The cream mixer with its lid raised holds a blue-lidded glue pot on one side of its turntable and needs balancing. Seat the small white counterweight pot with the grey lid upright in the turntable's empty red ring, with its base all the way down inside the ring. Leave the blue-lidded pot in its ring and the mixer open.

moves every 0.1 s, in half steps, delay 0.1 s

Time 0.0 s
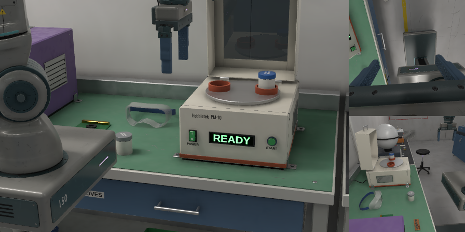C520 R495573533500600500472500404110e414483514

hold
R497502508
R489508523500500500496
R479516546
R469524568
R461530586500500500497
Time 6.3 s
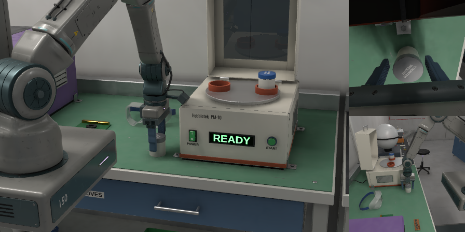C520 R478656622500600500472500404070e464523576

R500500500500500500475
hold
hold
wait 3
R500484500
R500466500
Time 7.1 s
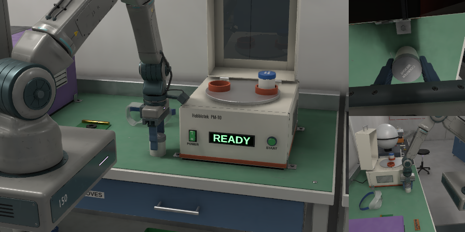C520 R478656622500600500472500404049e464523576

R500438500
R500418497
R501400499
R506392500
R510388505
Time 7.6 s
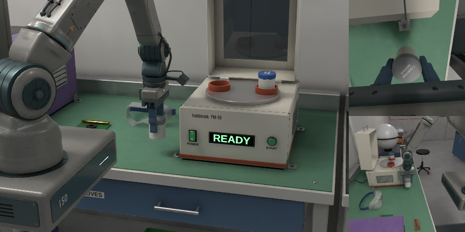C520 R479637622500600500472500404049e459510565

R517388507
R529394511
R544400517
R562414525
R578428530
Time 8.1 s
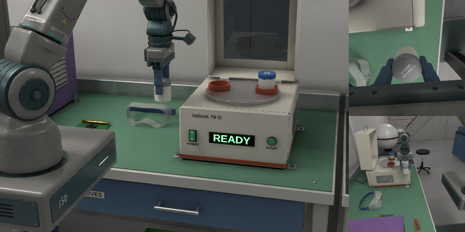C520 R486610625500600500472500404049e456503557

R589448533
R596462538
R601478541
R604490541
R596508538
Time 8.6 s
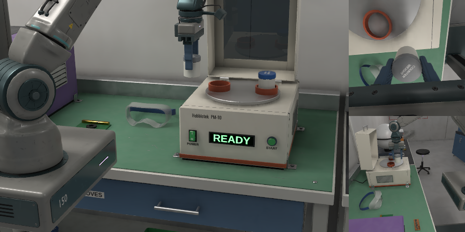C520 R510599634500600500472500404049e467515563

R582520531
R555528523
R530528513
R512518505
R503506500
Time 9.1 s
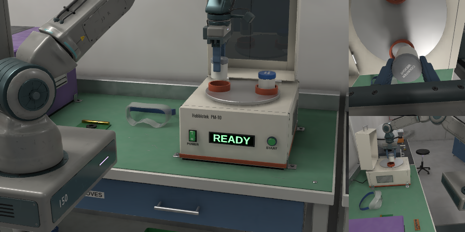C520 R525605640500600500472500404049e475528570

hold
hold
hold
R498502504
R497506511
R495510512
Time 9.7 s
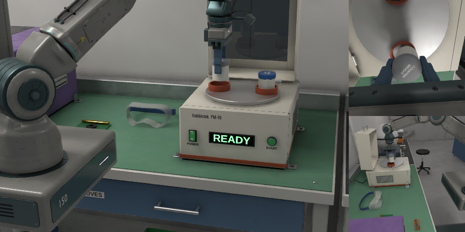C520 R525606641500600500472500404049e475528571

R497512511
R500516506
R500520503
R500520500
R499518499
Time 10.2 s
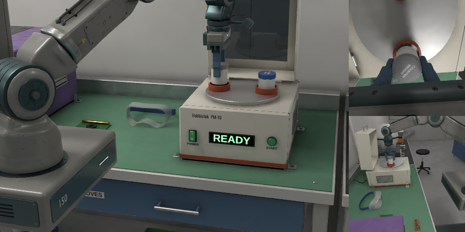C520 R525610643500600500472500404049e475531572

R499516499
R500512500
R500508500
R500506500
hold
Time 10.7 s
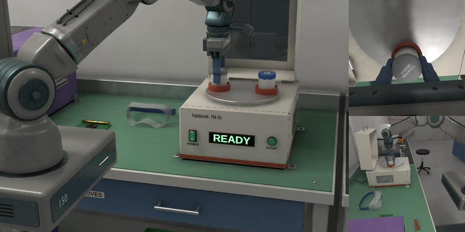C520 R525613643500600500472500404049e476532573

hold
hold
R500500500500500500531
hold
hold
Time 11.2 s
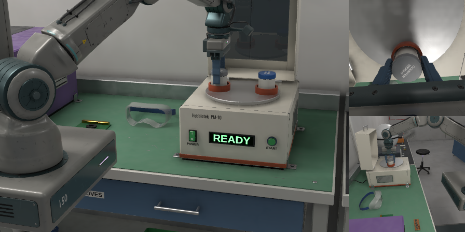C520 R525614643500600500472500404080e476532573

hold
R499496499
R499486499
R500474497
R499454496e501486489
R499438493
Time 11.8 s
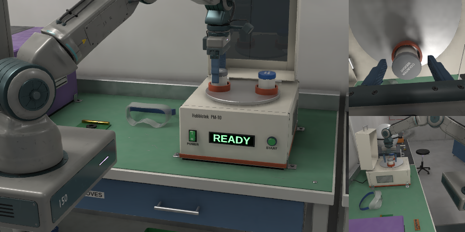C520 R524610643500600500472500404080e475530572

R496420487
R494416481
R493418477
R492432473
R493452477
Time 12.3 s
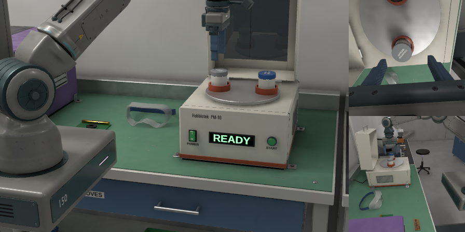C520 R524592639500600500472500404080e473523567

R494468481
R496484490
hold
hold
hold
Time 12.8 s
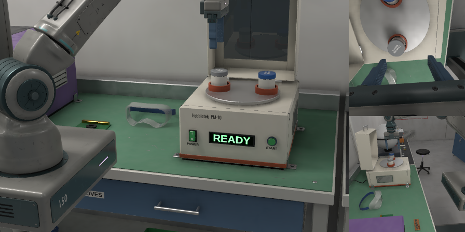C520 R522585636500600500472500404080e471518564

hold
hold
hold
hold
hold
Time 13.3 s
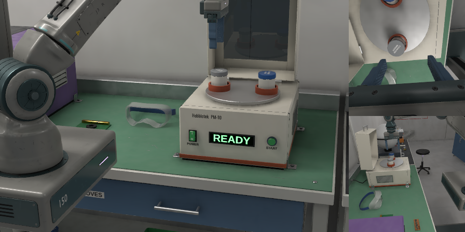C520 R522585636500600500472500404080e471518564

hold
hold
hold
hold
hold
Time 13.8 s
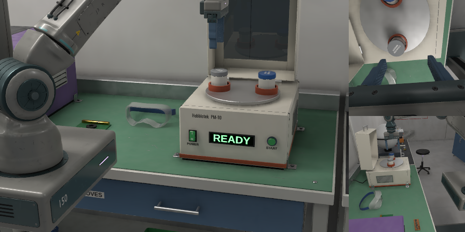C520 R522585636500600500472500404080e471518564

done
